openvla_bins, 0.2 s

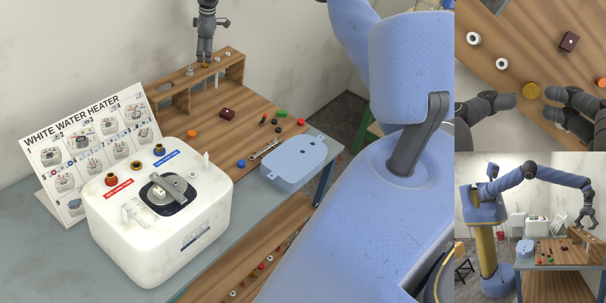R -83 -364 1662, -7 71 70, -8 69 -72, 36, tips 0 -30 158, 15 28 160, -15 28 160. Base. Camera 1113, 7 -71 -70

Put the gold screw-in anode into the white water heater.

127 133 134 128 128 128 60 128 128 128 128 128 128 128 128 128 128 128 128
